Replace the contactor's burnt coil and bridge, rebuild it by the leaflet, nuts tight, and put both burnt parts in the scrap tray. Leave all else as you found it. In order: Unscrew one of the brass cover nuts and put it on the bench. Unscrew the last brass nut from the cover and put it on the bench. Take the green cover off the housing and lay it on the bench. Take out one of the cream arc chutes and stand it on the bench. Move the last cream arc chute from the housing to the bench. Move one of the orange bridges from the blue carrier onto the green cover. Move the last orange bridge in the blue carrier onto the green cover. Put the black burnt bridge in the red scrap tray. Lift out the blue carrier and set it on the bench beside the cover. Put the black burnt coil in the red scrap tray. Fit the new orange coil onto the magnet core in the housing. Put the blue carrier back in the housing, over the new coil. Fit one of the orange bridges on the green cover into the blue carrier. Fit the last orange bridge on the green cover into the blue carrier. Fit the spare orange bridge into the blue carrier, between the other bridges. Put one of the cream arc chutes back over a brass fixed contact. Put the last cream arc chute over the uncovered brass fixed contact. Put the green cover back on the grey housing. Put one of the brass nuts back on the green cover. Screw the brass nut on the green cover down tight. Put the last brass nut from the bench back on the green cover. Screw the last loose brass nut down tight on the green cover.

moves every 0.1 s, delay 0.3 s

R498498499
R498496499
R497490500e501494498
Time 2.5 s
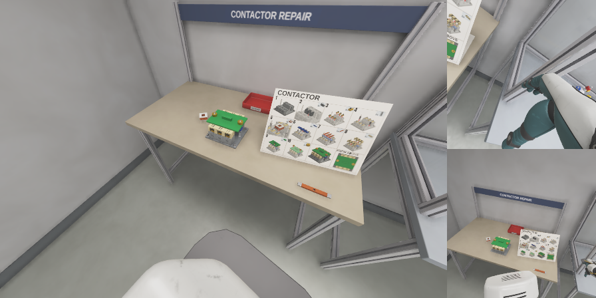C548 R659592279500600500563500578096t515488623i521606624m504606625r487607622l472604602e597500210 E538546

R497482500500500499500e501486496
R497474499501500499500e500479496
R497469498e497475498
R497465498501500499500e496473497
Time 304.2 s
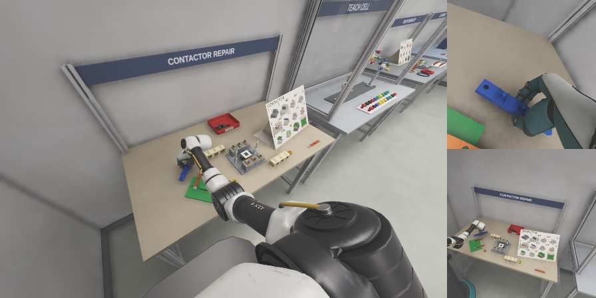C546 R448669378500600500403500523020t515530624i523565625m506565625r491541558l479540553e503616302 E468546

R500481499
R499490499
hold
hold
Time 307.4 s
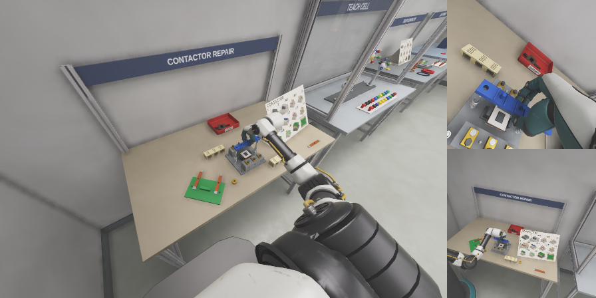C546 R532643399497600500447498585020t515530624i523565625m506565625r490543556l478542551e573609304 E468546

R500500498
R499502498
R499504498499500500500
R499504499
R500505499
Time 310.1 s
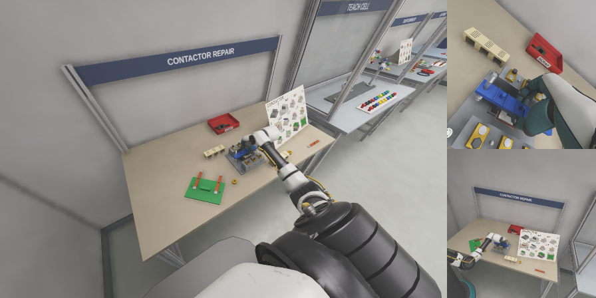C546 R533660399497600500447499585022t515528624i523566625m506566625r490543556l478542551e567615301 E468546

Rt500496500i500503500m500503500r500499503l501498505
Rr500498506l500499504
Rl500499502
Rr500500504l500500502
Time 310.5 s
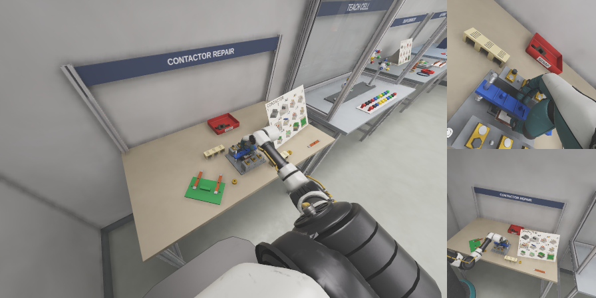C546 R533660399497600500447499585035t515522624i523572625m506572625r490542558l478541553e567615301 E468546

R499497499r500500502
R499491499r500500502
R500483499r500500502l500500502
R500477499
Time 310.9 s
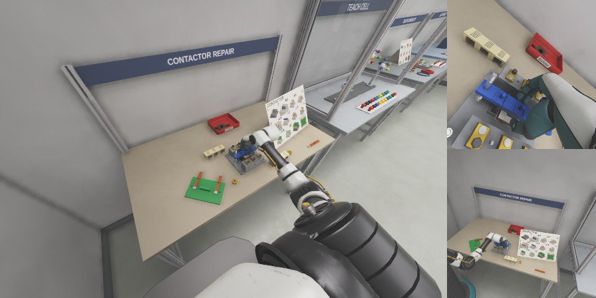C546 R533660399497600500447499585036t515521624i523572625m506572625r490541564l478540557e567615301 E468546

R499477499r500500501
R499485499l501499501
hold
hold
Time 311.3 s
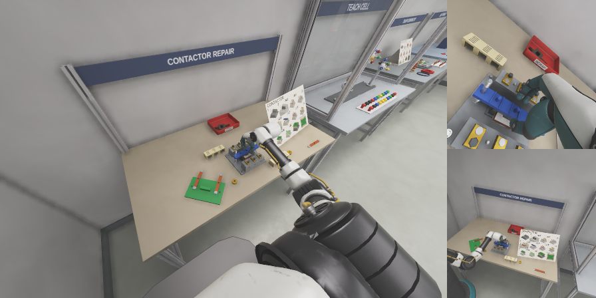C546 R533654399497600500447499585036t515521624i523572625m506572625r490541566l478540559e569613302 E468546

R499486499t500502500i500498500m500498500
R498475498t500504500i500495500m500496500
R493468496t500504500
R485472492500498500500t500504500i500495500m500496500
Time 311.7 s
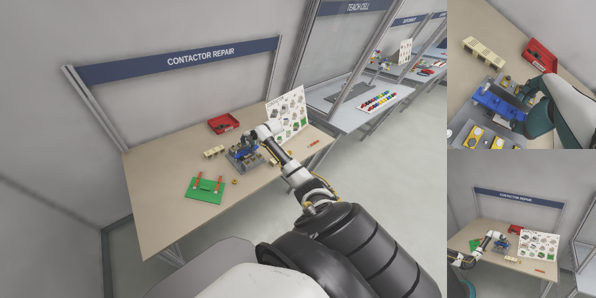C546 R533652399497600500447499585036t515521624i523572625m506572625r490540566l479539560e570612302 E468546

R477480488500493500500t500503500m500497500
R470490485500488500500t500505499i500497499r500500499
R461496481500485499500t500502500i500499500r499500500
R455498478500484499500t500508498i500496499m500496499r500500499l500500499
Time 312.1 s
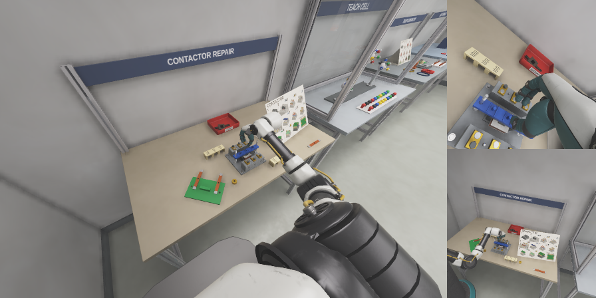C546 R529641397497600500446498584026t515526624i523566625m506567625r490540566l479539560e572610304 E468546

R450498476500483499500t500498500i500502500m500501500r500500501l500501500
R449499476500483500500t501508498i500496499m500496499r500500499l500500499
R450499476500484500500t500496502i500502501m500501501r500500501l500500501
R450499475500483500500
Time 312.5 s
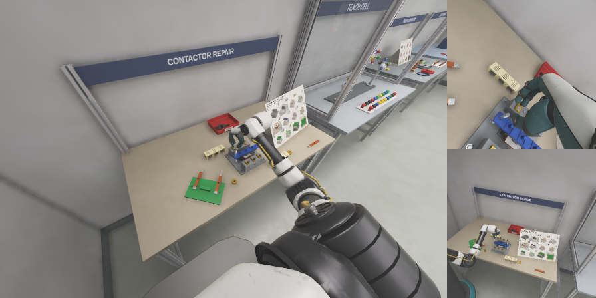C546 R513640390498600500429499571017t515532623i523563625m506564624r490540566l479539559e564614304 E468546

R450498475501483499500
R451498475501483499500t500498500
R451498476500484499500
R454500477500484500500
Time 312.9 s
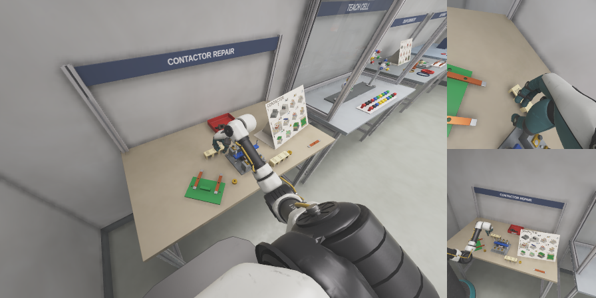C546 R493640381499600500415499552021t515529625i523565625m506565625r490540566l479539560e547621303 E468546

R460504480500485500500
R470510484500488500500
R479522489500493499500
R487533493
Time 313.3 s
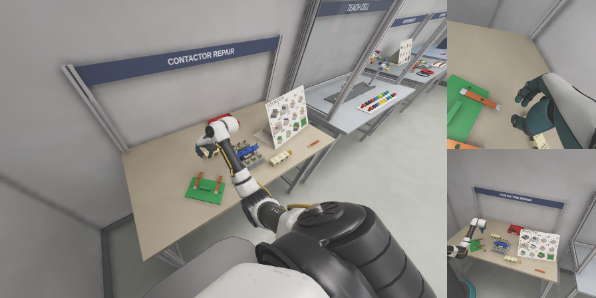C546 R475640372499600500405499532022t515528624i523565625m506565625r490540567l479539560e527624300 E468546

R494539496500500500500
R498538497
R500532498
R500524499
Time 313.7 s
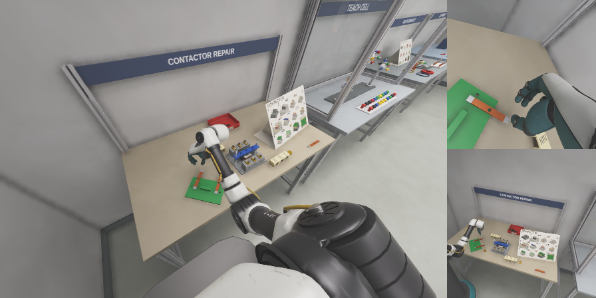C546 R467651368501600500403501523022t515528624i523565625m506565625r490540567l479539560e518625296 E468546

R500513499
R499504499
hold
hold
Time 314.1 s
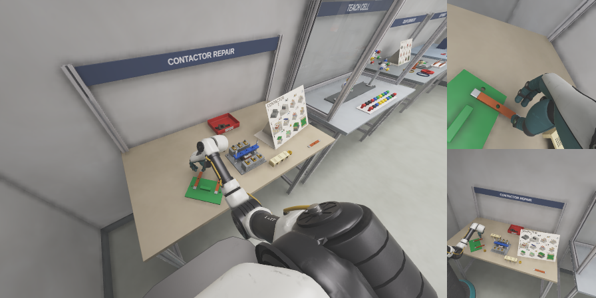C546 R467663368500600500403500524022t515528624i523565625m506565625r490540567l479539560e519627293 E468546

hold
R500507498
R501516498
R501520497
R500517499
